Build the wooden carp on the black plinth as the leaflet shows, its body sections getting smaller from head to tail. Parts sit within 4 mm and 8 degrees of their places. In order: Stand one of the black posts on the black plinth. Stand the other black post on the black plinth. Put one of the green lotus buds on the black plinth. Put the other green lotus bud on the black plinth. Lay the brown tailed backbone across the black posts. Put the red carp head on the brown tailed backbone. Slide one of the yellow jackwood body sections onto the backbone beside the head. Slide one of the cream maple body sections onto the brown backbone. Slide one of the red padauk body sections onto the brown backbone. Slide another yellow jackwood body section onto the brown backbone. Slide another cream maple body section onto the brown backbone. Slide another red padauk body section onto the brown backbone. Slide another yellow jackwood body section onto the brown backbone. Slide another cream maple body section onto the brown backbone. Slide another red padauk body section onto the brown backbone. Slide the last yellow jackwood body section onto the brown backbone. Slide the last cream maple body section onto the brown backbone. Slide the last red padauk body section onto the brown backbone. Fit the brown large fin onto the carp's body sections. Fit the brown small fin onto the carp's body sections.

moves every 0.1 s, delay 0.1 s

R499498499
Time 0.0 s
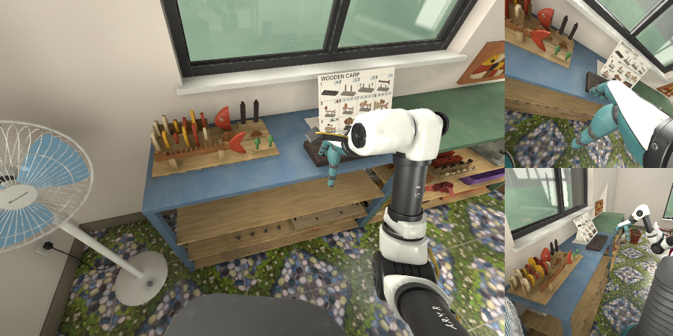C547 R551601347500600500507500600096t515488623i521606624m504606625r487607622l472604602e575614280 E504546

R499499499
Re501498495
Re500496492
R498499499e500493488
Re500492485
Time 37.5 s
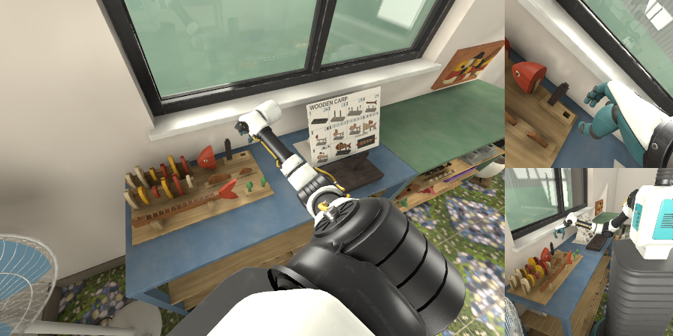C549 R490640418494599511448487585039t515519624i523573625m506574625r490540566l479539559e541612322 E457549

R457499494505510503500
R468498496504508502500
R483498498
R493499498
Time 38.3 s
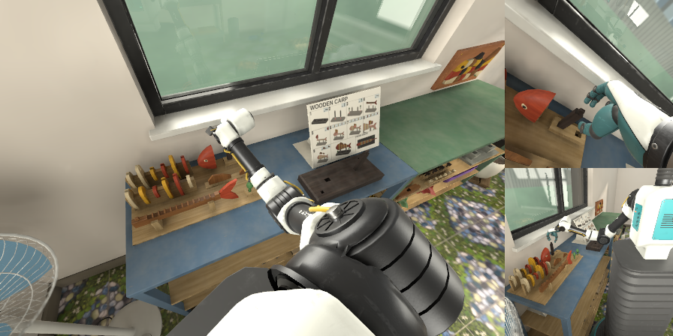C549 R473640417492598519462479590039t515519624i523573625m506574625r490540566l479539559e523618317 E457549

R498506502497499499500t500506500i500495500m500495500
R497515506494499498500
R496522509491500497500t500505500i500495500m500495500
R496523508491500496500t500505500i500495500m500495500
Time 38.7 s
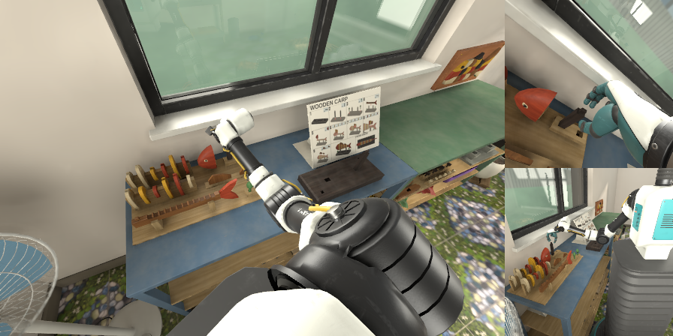C549 R473643418493599516461483591031t515523625i523570625m506570625r490540566l479539559e521617319 E457549

R496521505490500495500t500504500i500495500m500495500
R498518502490500495500t500505500i500495500m500495500
R499510500493500497500t500505500i500495500m500495500
Rt500505500i500495500m500495500
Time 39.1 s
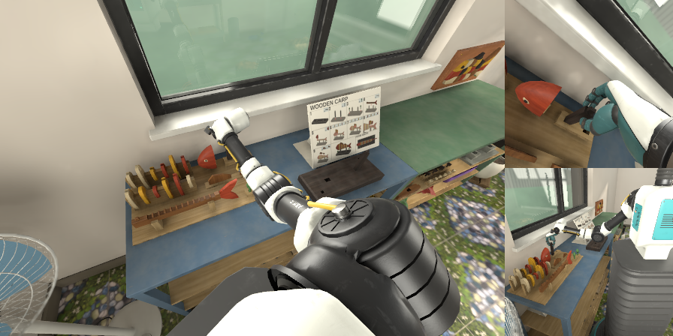C549 R472652420499600502461497592020t515529625i523564625m506564625r490540566l479539559e513611323 E457549

Rt500505500i500495500m500495500
Rt500500499m500495500
Rt500504498i500498499m500499499
Rt501510497i499497498m500498498r500500498l500501498
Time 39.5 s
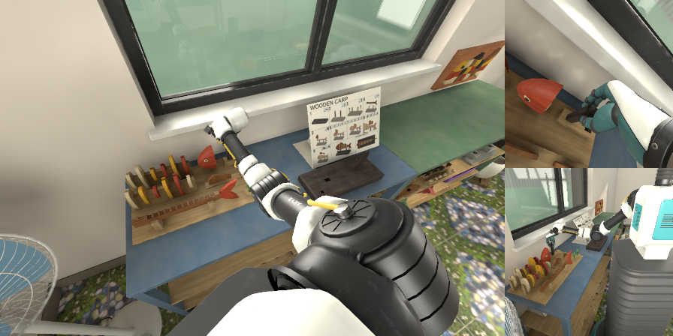C549 R472653420500600500461500592013t515531625i524559626m506559626r490540566l479539559e512610324 E457549

Rt501513497m500498498r500500497l501500497
Ri499496499m500496498l501500497
Rt501509498r500500497l501501497
Rm500495498r500500497l501500497
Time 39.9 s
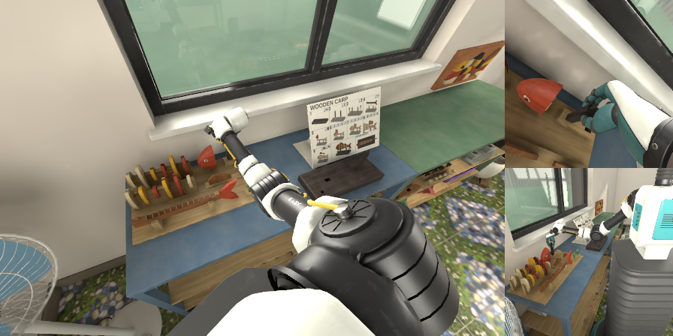C549 R472653420500600500461500592012t515533624i523560625m506560625r490540563l479539557e512610324 E457549

Ri499494498r500500497l500500498
Rl501499500
hold
Ri500495498
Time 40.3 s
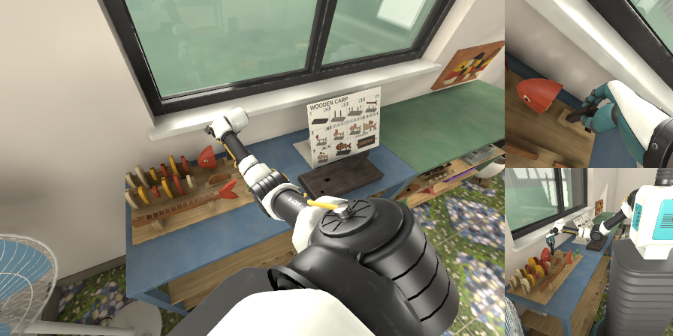C549 R472653420500600500461500592012t515533624i523560625m506560625r491540560l479539554e512610324 E457549

Rt501510497l501499500
hold
hold
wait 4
R500489498
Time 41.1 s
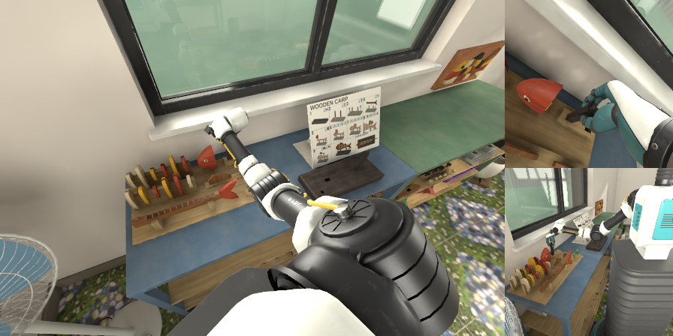C549 R472653420500600500461500592012t515533624i524560625m506560625r491540560l480538555e512610324 E457549

R500479497
R502470494
R505469490
R515468483500498500500
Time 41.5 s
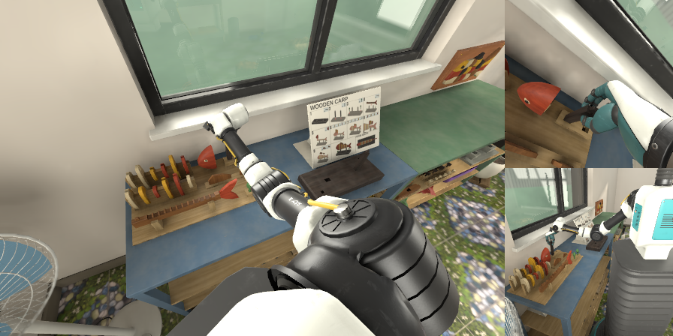C549 R472648420500600500461500592012t515533624i524560625m506560625r491540560l480538555e513610324 E457549

R527469479500496500500
R543479483500492500500
R553489491500489500500
R558497495499486500500
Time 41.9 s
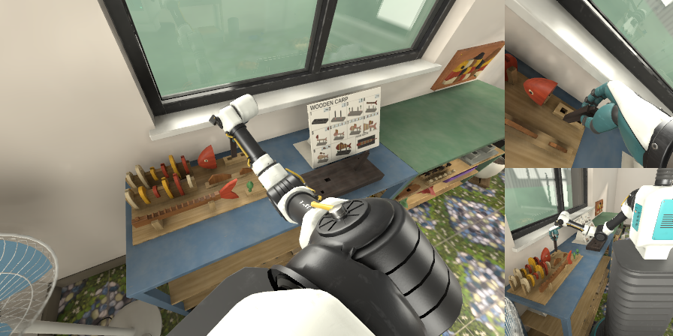C549 R481637414500600501456499590012t515533624i524559625m506560625r491540560l480538555e527613323 E457549

R555498495499486500500
R545498494499488500500
R532497494500491500500
R517497495
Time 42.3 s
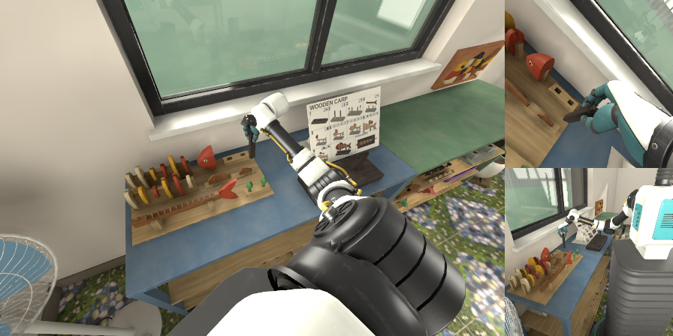C549 R500637412500600500442500581012t515533624i524559625m506560625r491540560l480538555e553607324 E457549

R506498497500498500500
hold
hold
hold
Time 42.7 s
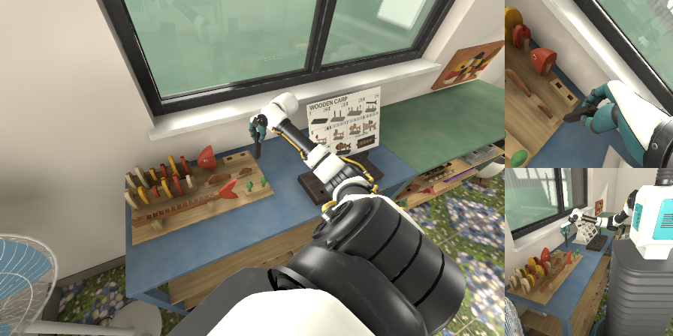C549 R505637411500600500438500578012t515533624i524559625m506560625r491540560l480538555e560603324 E457549

hold
hold
B495498494
B486494483
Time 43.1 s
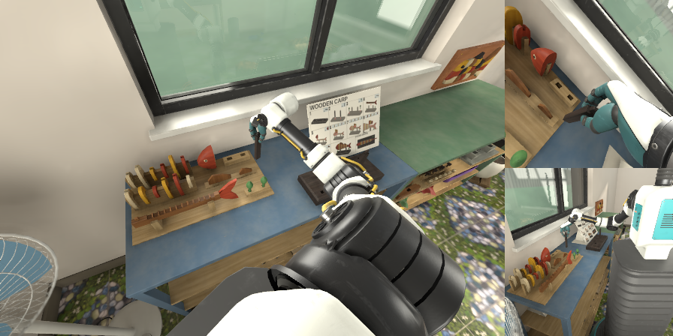C549 R505637411500600500438500578012t515533624i524559625m506560625r491540560l480538555e560603324 E457549

B475489471
B467486462
B461484454
B459483451
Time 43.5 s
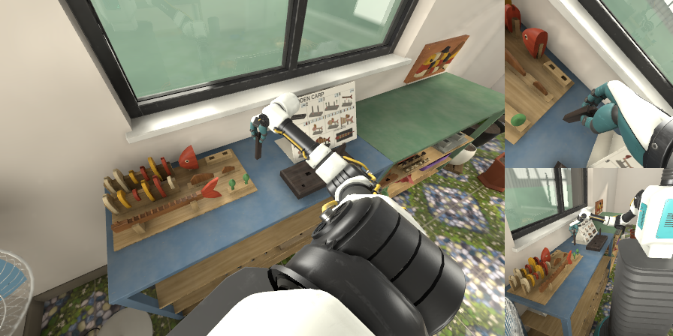C549 R506637411500600500438500578012t515533624i524559625m506560625r491540560l480538555e559602325 E457549

B459483451
B462485455
B468487462
B476490471
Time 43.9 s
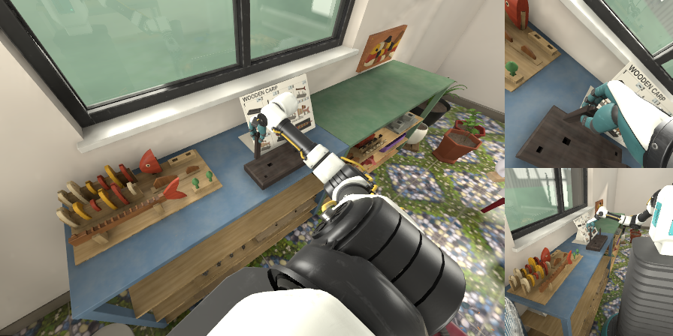C549 R504637411500600500438500578012t515533624i524559625m506560625r491540560l480538555e555603326 E457549

B486494483
hold
hold
hold
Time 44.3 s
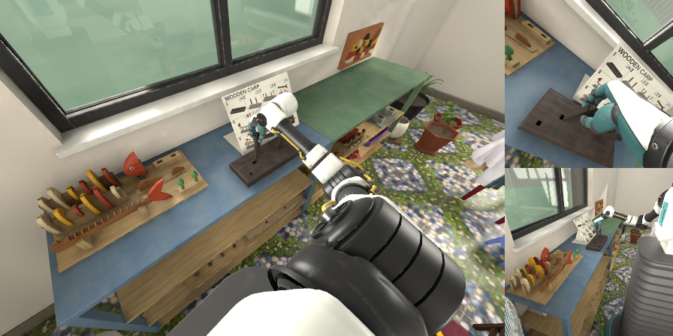C549 R504637412500600500438500578012t515533624i524559625m506560625r491540560l480538555e558604325 E457549

hold
hold
hold
hold
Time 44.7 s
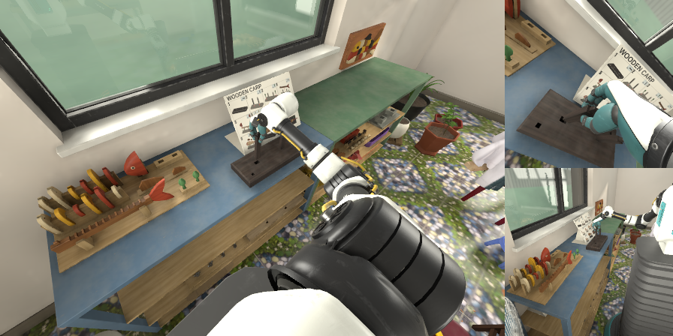C549 R505637411500600500438500578012t515533624i524559625m506560625r491540560l480538555e560603324 E457549

hold
hold
R496504500500501499500
R494510501500501498500
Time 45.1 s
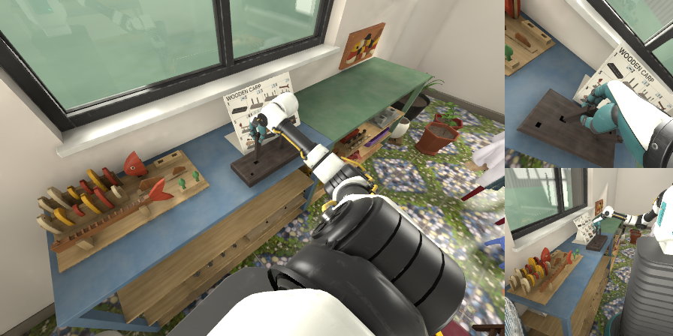C549 R505637411500600500438500578012t515533624i524559625m506560625r491540560l480538555e560603324 E457549

R494514500
R497511500
R499506499
R500502499
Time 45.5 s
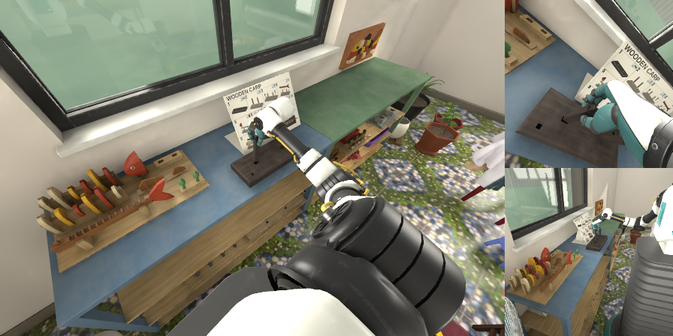C549 R504642412502600500439501579012t515533624i524559625m506560625r491540560l480538555e555607323 E457549

hold
hold
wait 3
R500500498500501500500
R500503497
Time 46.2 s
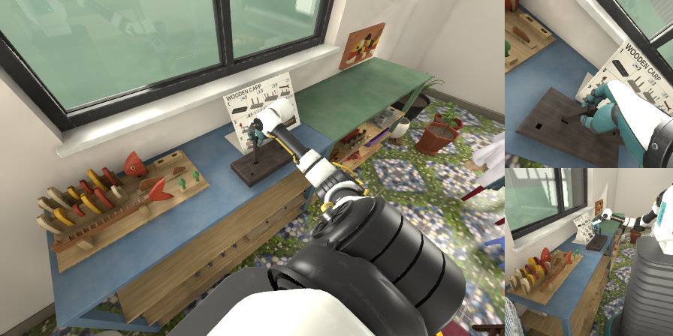C549 R503643412502600500439501579012t515533624i524559625m506560625r491540560l480538555e555607323 E457549

R500505497
R500507498
R500511499
R500514499
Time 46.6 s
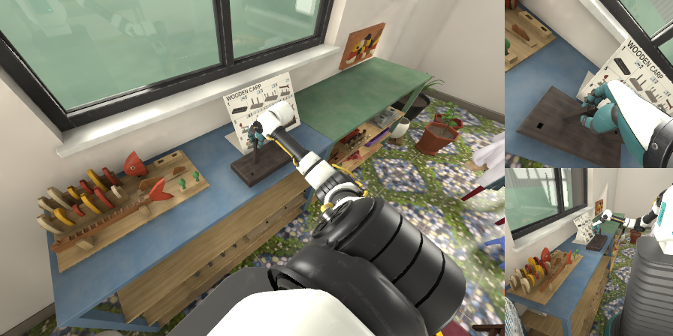C549 R504646411502600500439501579012t515533624i524559625m506560625r491540560l480538555e555608322 E457549

R500516499
R500515499
R499510499
hold
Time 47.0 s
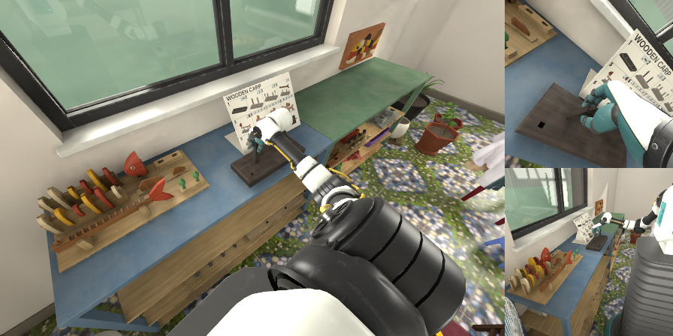C549 R504652412502600500439501579012t515533624i524559625m506560625r491540560l480538555e553610321 E457549

hold
hold
R500497498t501507498i499496499m500497499l500499501
Rt500502500i500499500m500499500l500500501
R500497499t500499500i500501500m500501500l500501500
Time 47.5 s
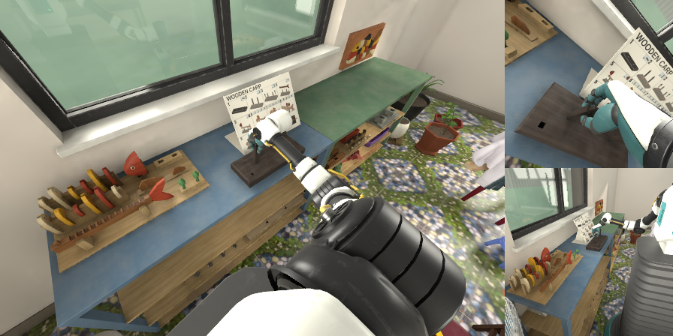C549 R504653412502600500439501579012t515533624i524560625m507560625r491540560l480537555e552610321 E457549

R500495499t500497500i500503500m500503500l500501499
R500485499t500495500i500505500m500505500
R498474498t500484500i500516500m500516500r500500502l500500502
R492468496i500515500m500515500r500500504l500500502
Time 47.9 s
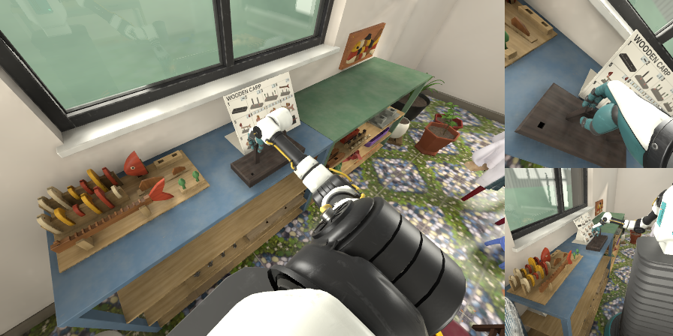C549 R504650412502600500439501580021t515528625i524564625m507565626r491540560l479538554e553610321 E457549

R482469492
R466479487r499501503l500500502
R452490482r500500502
R444498479500499500500r500500502
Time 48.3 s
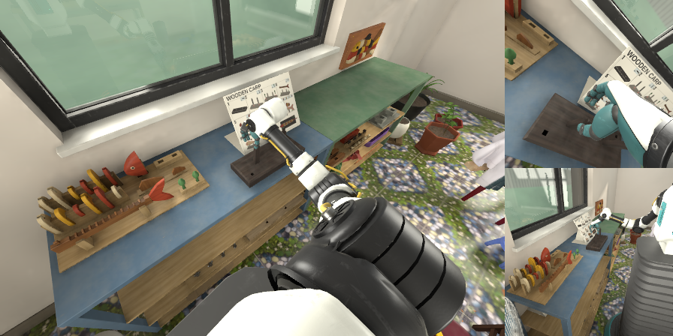C549 R495640409501600500439501580048t515515625i524578625m507578626r490541564l479538557e550609322 E457549

R443499478l500500501
R444499478
R444498478i499501500l500501501
R444498478
